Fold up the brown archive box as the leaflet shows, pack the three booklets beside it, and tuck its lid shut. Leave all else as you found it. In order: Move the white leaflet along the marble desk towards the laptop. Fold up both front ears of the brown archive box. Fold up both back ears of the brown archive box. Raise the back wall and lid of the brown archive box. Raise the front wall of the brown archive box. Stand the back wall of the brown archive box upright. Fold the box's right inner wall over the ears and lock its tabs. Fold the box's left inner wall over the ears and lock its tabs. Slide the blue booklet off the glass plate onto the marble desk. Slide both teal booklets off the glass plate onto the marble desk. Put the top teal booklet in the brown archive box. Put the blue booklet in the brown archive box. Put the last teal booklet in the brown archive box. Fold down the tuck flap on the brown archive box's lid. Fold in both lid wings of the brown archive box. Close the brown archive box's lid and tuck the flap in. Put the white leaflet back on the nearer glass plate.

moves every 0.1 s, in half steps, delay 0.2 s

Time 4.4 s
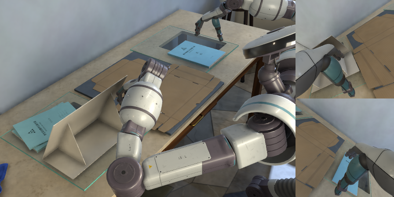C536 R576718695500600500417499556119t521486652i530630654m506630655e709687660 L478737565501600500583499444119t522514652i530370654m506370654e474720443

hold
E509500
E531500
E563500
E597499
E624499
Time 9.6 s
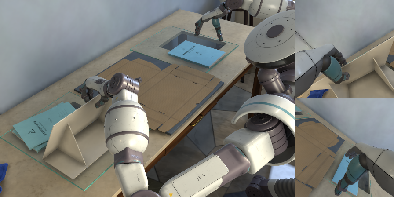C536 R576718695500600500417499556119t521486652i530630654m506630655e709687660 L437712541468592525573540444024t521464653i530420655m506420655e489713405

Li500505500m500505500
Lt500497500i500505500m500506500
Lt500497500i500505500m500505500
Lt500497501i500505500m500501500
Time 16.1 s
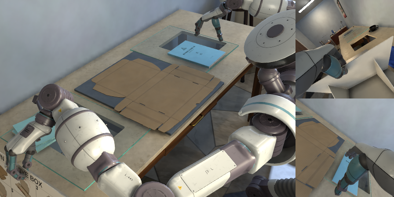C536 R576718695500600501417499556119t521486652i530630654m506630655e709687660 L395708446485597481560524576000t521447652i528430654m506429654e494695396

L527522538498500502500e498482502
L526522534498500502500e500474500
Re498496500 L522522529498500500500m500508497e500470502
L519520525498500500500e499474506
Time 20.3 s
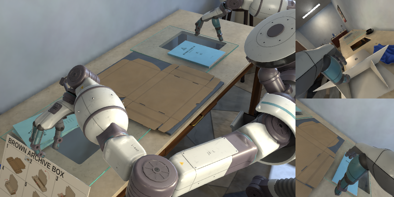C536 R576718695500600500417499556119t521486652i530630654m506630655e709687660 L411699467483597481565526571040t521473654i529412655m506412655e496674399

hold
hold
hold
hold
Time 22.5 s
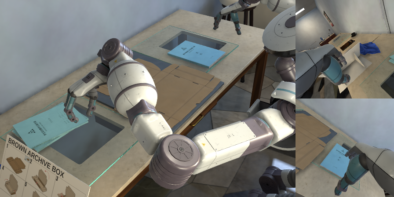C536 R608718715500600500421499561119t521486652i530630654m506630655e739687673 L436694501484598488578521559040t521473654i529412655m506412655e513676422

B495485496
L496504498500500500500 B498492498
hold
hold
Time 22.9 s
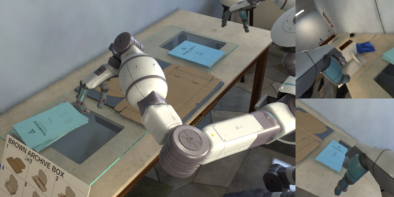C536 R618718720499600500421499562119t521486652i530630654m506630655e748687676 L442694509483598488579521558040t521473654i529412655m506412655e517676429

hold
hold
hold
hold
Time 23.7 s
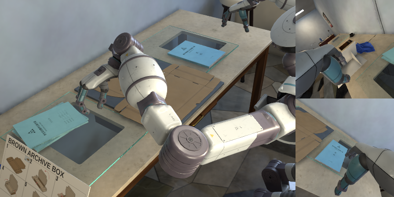C536 R617718720500600501421499562119t521486652i530630654m506630655e747687676 L442694508483598488579521558040t521473654i529412655m506412655e517676429

Lt500523502i496476502m501527475
Lt500534500i493465499m502531455
Lt501528498m502521449
Lt501520496i496483496m502508465
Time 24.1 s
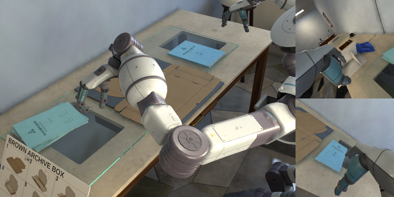C536 R617718720500600501421499562119t521486652i530630654m506630655e747687676 L442694508483598488579521558061t521494656i526387657m507438629e517676429

Lm501503487
Lm500501494
hold
hold
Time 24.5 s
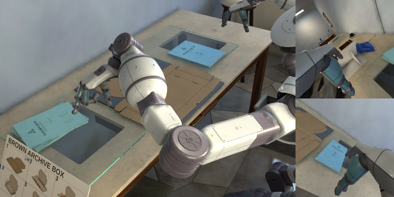C536 R617718720500600501421499562119t521486652i530630654m506630655e747687676 L442694508483598488579521558084t522513652i522371653m509446596e517676429

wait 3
Ri498500500m500484500
Ri495500500m500452488
Ri493500499m502431459
Ri494500499m503445442
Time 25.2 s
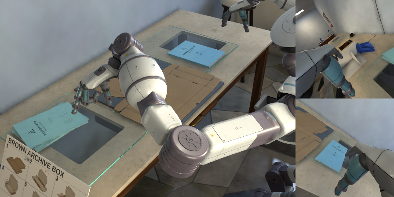C536 R617718720500600501421499562118t521486652i529630654m506620655e747687676 L442694508483598488579521558085t522514652i522370653m508446593e517676429

Rm503474453
hold
hold
hold
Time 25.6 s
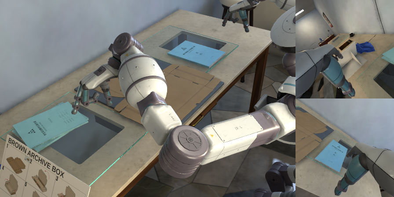C536 R617718720500600501421499562085t521486652i522629653m509555596e747687676 L442694508483598488579521558085t522514652i522370653m508446593e517676429

hold
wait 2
Rt500501500i500492502 L514514523500522498500t500493502i500508502e503518490
Rt500504501i500488502 L531528546500546498500t500490502i500511502e508542474
Rt500508501i500486501 L536534551500554498500t500488501i500513501e512546469
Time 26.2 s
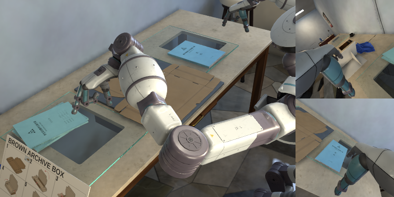C536 R617718720500600500421499562084t522487652i522628653m509555594e747687676 L443695510483598489583520553083t522513652i522372653m508446593e517678428

Rt500510501i500488500 L536532551500554498500t500488500i500511500
Rt500511500i500490500 L536534553500554498500t499490500i499510500
Rt499510500i499490499 L536534555500554496500t499490500i499510500
Rt500510500i500489493 L534534553502556496500t500491500i500511495
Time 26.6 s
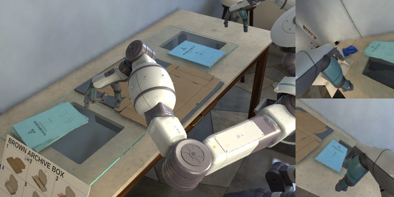C536 R617718720500600500421499562064t522498653i522610654m509555594e747687676 L451703522481598495597519516060t522497653i522388654m508446593e520685422

Rt500511500i501489488 L534532553502556496500t500490495i501511489
Rt501510497i503491484 L534534553502554496500t501490489i502510484
Rt501511491i503492488 L534534555502554496500t502490485i503509486
Rt502511484i501497493 L534534553502556496500t502494487i501503492
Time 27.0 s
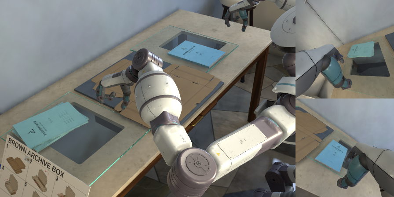C536 R617717720500600501421499562043t522511653i523595642m509555594e747687676 L458710534484599502596516476039t522484649i523404644m508446593e523689418

Rt502509483i501496497 L534534553502556496500t502495490i501503497e509508491
Rt501508488i500497499 L536536551502554496500t501495494i501503499e507504492
Rt500504495 L538536551504554498500e504506494
Rt500503499 L541538549504554498500t500497499e502508494
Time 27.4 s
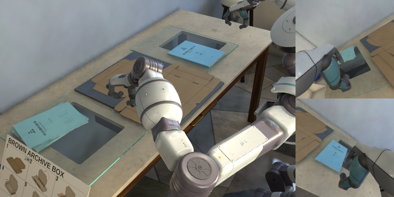C536 R617718720500600501421499562028t524524634i525589635m509555594e747687676 L466718546488599508578514439028t524476634i525409635m508446593e524691416

L543542545504554498500
Rt500497502 L543544545506556498500i500503499m500500499
Rt500501500 L543544545506556498500t500499500i499500500m501500500
L545544545506554498500
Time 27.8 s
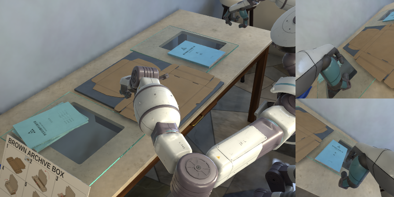C536 R617718720500600501421499562025t524526634i525588635m509555594e747687676 L476726556493599514548516413024t524473633i525412635m508446593e523692417

L547544545506554498500m500500501
L545544543504554498500
L545544543504554498500e469500542
L545546545506556498500e466502550
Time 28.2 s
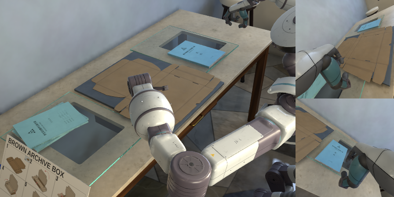C536 R617718720500600501421499562024t524527633i525588635m509555594e747687676 L486736566499598519510518402023t524472633i525411635m509446593e519694422

L545546547506556498500
L545546545504554498500
L547544545504554500500
L547544547504554500500e461516573
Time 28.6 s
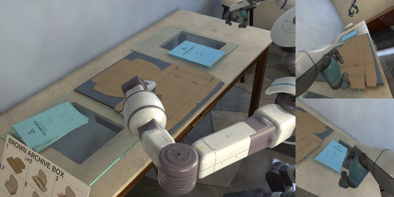C536 R617718720500600501421499562024t524528633i525588635m509555594e747687676 L497745576508598521470522407023t524472633i525411635m508446593e512696434

L543542545504550498500
L526524528502532498500
hold
L500498498
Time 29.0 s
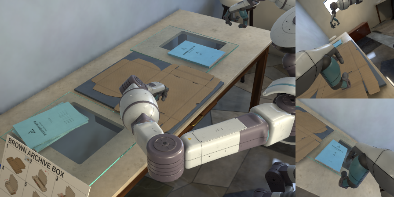C536 R617718720500600501421500562024t524528633i525588635m509555594e747687676 L505753584515597520442525423023t524472633i525411635m508446593e505699446

hold
hold
hold
R500502502 L498502502
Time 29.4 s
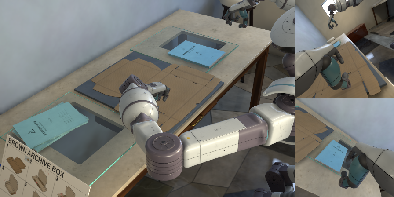C536 R617717720500600501421499562024t524528633i525588635m509555594e747687676 L505753584515597519440525424023t524472633i525411635m508446593e505699448

hold
hold
hold
hold
R500504500
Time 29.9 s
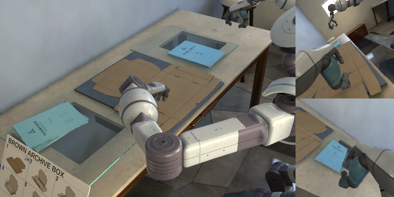C536 R617718720500600501421499562024t524528633i525588635m509555594e747687676 L505753584515597519440525424023t524472633i525411635m508446593e504699448

R500508498498496500500
R500514498496494500500e502508500
R502518496496492500500e502514500
R502524494496490498500
R501530492494486498500
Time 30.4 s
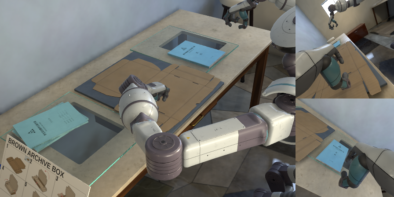C536 R617720719500600499420501559024t524528633i525588635m509555594e748690676 L505753584515597519440525424023t524472633i525411635m508446593e504699448

R497534488494484500500e498540506 Le500500498
R495538486494482502500
R491540483492478501500e491546507
R485546479492474501500e494516504
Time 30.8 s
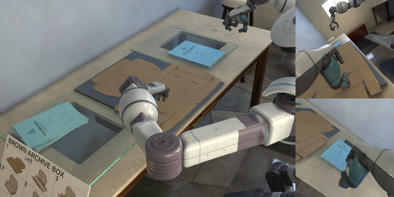C536 R617726717501600495414503550024t524528633i525588635m509555594e746701677 L505753584515597519440525424023t524472633i525411635m508446593e504699448

R480538472494472502500e483528509
R472544468492470503500e477550512
R468540468492468505500e473550512
R463542461494466506500e467550514
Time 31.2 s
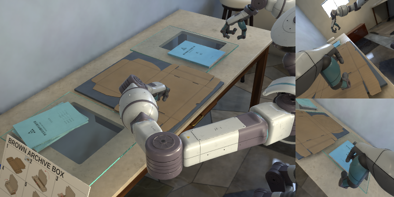C536 R614736712501599490405504532024t524528633i525588635m509555594e743707679 L505753584515597519440525424023t524472633i525411635m508446593e504699448

R457538457495464508500e461546515
R451534452495462510500e455546517
R446532448495460510500e455542517
R444526448497460512500e447536518
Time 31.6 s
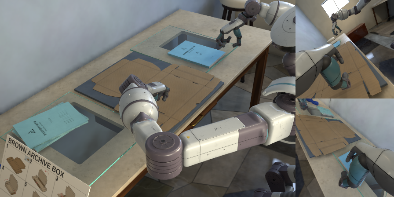C536 R605745703500599486400501506024t524528633i525588635m509555594e735718682 L505753584515597519440525424023t524472633i525411635m508446593e504699448

R442522446497460512500e445534518
R440518442497460512500e443530518
R440514442499460514500e441522518
R444510444501462514500e443516516
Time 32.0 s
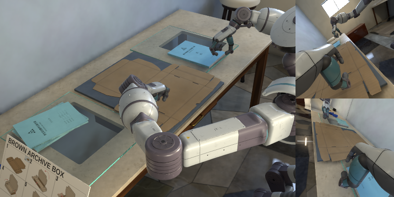C536 R593751691497598483403492476024t524528633i525588635m509555594e723725686 L505753584515597519440525424023t524472633i525411635m508446593e504699448

R446506444501464512500e441512516
R450504444501466512500e443510514
R454502447501468512500e447506512
R457500453501470512500e451502511
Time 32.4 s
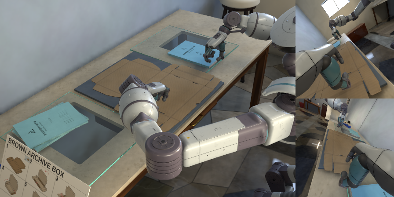C536 R580753679492598482415484449024t524528633i525588635m509555594e710728690 L505753584515597519440525424023t524472633i525411635m508446593e504699448

R461498457501474510500e453498511
R467498462501478510500e457496509
R472498466501480508500e468500506
R478498472502484506500e470494506 L500500500
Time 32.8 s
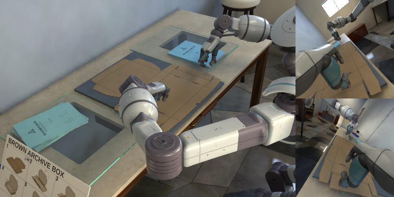C536 R571753668488598482430479432024t524528633i525588635m509555594e700728692 L505754584515597519440525424023t524472633i525411635m508446593e504699448

R484498477502488506500e478496504
R487498483500490504500e484498503
R493500491500494502500
hold
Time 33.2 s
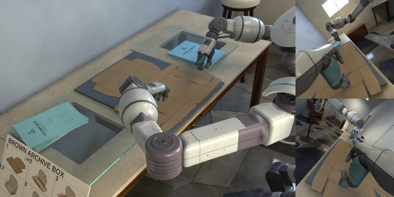C536 R566752663485597481439476424024t524528633i525588635m509555594e694728693 L505754584515597519440525424023t524472633i525411635m508446593e504699448

hold
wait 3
R500498498
hold
hold
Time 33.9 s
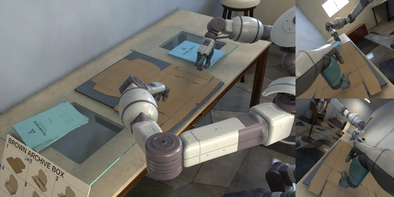C536 R565753662485597481440476423024t524528633i525588635m509555594e694727693 L505754584515597519440525424023t524472633i525411635m508446593e504699448

hold
E495501
E475502
E443503
E410504
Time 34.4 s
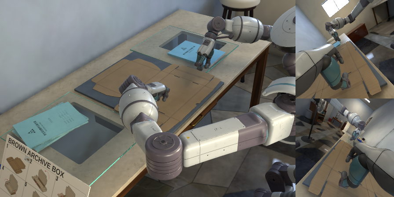C536 R565752662485597481440476423024t524528633i525588635m509555594e694727693 L505754584515597519440525424023t524472633i525411635m508446593e504699448

E387505
E381506
E393505
E421504
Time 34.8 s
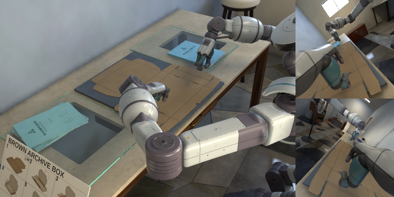C536 R565752662485597481440476423024t524528633i525588635m509555594e694727693 L505754584515597519440525424023t524472633i525411635m508446593e504699448

hold
hold
hold
hold
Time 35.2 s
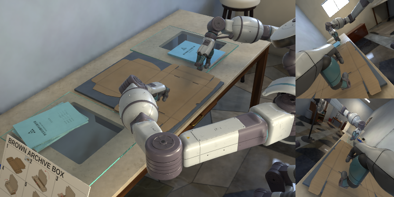C536 R565752662485597481440476423024t524528633i525588635m509555594e694727693 L505754584515597519440525424023t524472633i525411635m508446593e504699448

hold
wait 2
R541532506503502498500 L505532461494500505500
R579564514508502494500 L508564423491500507500
R595576515509502493500 L513572409491498507500
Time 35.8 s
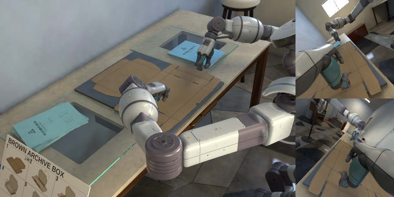C536 R568755663486597482440477424024t524528633i525588635m509555594e697727693 L505756581514597517440522423023t524472633i525411635m508446593e505700446

R585572512509502493500 L512568417492498509500e532504440
R556566510 L507564444492500506500
R525554506503500498500 L500552474
R508534504 L499532493
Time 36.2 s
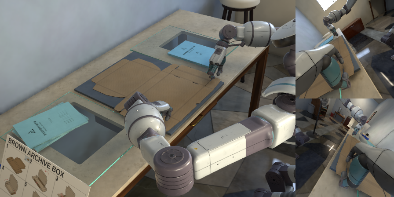C536 R585769665490599489438485423024t524528633i525588635m509555594e712725690 L507770565509599513440515422023t524472633i525411635m508446593e511702435

L499512498
R501508502500500497500i500500502 Li500501501
Ri500499502
L501508502i500502502
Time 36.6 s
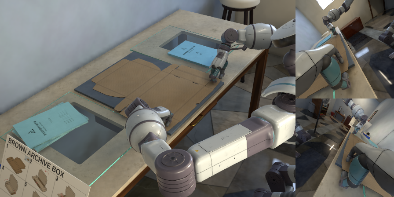C536 R587773666490599489438485423024t524528633i525590634m509555594e715726689 L507774563509599512440515422024t524472633i525410634m508446593e512703433

R495506496 L505504506
R491502492e491496505 L507500509
R490502487 L507500512i500500502
R491500489i499502503 L507498512
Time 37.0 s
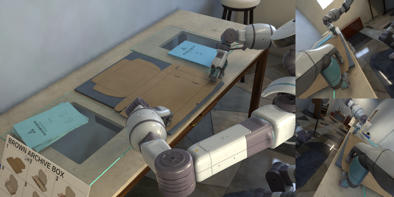C536 R586773665491599489438485423022t524528633i525586634m509555594e714725689 L508774564509599511440514421022t524472633i525414634m508446593e512703433

R492492493i499503503 L506492508i499497502
R495482496 L505482506498500501500i499497502
R495468494503500498500t500502499 L503468508495500504500i500498500
R493456491506500495500i500500499 L509456511494500505500t500498499i500500499e493478513
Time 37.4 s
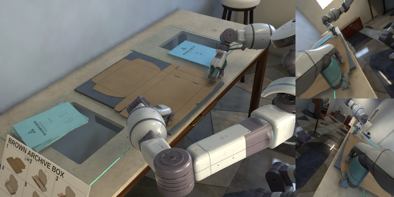C536 R585772664491599489438486423025t524526634i525589637m509555594e713725690 L509772565508599511440513421025t524474634i525412637m508446593e511703434

R486444483508500494500i500500498 L515442519494500505500e491472515
R478436474506500495500 L521434527494500505500t499497498e487472525
R468432462505500496500t500503498i500500499 L532432541495500504500e483474534
R459434451502500499500t499504498 L542434554t500496498e481474540
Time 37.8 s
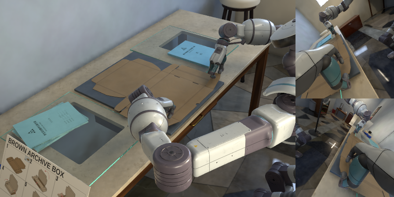C536 R583760661495600494437492423025t525526634i525589635m509555594e708723692 L511761568504600506439507421025t524474634i525411636m508446593e510698437

R448444436497500502500 L550446565503500498500e479480544
R443462430494500505500 L554462572508500494500e478488550
R444490432491500507500 L554490572508500491500t500498501e478500550
R447512435489500509500t500501501 L550512568511500491500t500499501e481508548
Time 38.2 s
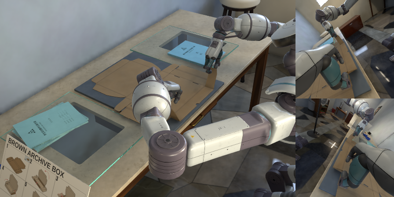C536 R573748649494600493437491423022t524529632i525589635m509555594e695723694 L521749580505600507439509421022t524471632i525411636m508446593e505693447

R452538438491500507500 L547538560509500493500t500500501e482520549
R455548446494500505500t500500501 L543550555509500495500e484522548
R467558457494500505500 L534560544508500497500t500501501e487528535
R475560468493500508500t500499501 L523560533508500494500e492532526
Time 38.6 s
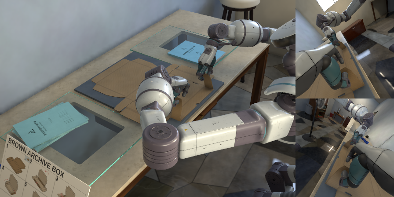C536 R562754635490599487438483423022t524530633i525589635m509555594e685730693 L531755594510599513440516422021t524470633i525411636m508446593e501696457

R484554479490500510500 L516556521509500493500t500501500
R489546486489500509500 L510548513512500493500t500501500
R495534491492500506500t501498500 L506536505509500493500t500502500
R499512498
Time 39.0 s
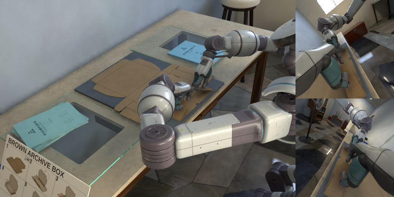C536 R558765630485597481439476424022t524529633i525589635m509555593e685735691 L535766599514597518440523423022t524471633i525411636m508446593e500701461

R506474508502500499500 L495472494498500501500
R514438517506500495500 L488438484493500508500e501458489
R526422530512500493500 L478420469490500510500e505446481
R535424541511500491500 L470422455489500509500e510456467
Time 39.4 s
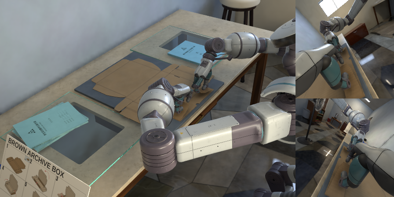C536 R559762632485597481439476424024t525527633i525589635m509555593e686735691 L534763598514597519441523423023t524473633i525411636m508446593e501702459

R543434555e534452511 L457432445e519470452
R546444566502500496500 L446444441e521484446
R526448579 L430448456497500500500e514488466
R502460587 L415460475e504492492
